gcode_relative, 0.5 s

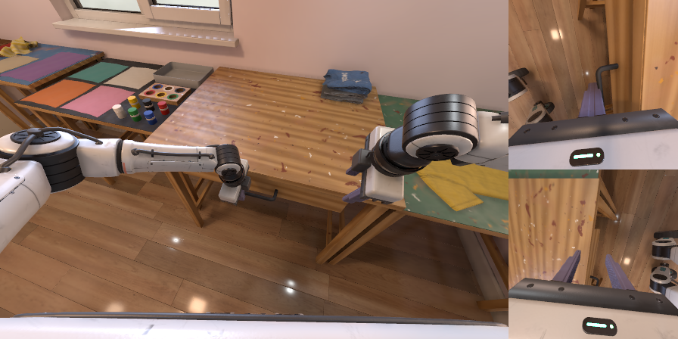R 411 -237 924, 33 -9 -94, -90 26 -34, 61. L 489 53 732, 20 -6 -98, 94 -26 21, 0. Base. Camera 145 2 1304, 64 1 -77, 1 -100 0

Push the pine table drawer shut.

T2 G91 G1 X4.3 Y-1.7 Z-0.1 A-0.1 B-0.3 C0.3 S0.0
